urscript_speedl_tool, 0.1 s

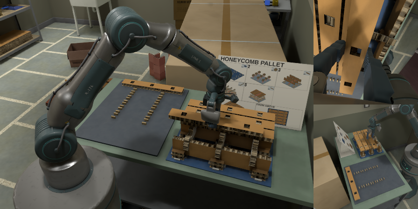R 197 714 834, 1 100 3, -36 3 -93, 52. Base. Camera 872, -3 58 81, 100 5 0

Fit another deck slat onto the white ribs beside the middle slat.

speedl(in_tool([0.116, 0.101, 0.020, 0.00, 0.00, 0.00]), a=5)
rq_move(125)
set_base([0.000, 0.000, 0.00])
